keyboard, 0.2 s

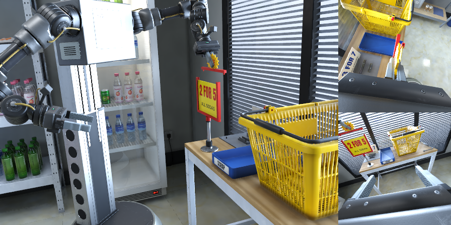R -269 232 875, 94 30 18, 19 -2 -98, 110. L 191 110 1311, 21 75 -63, -95 0 -32, 3. Base. Camera 505, -1 24 97, 100 6 0

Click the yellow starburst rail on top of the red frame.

L> a20 f7 s7 x3
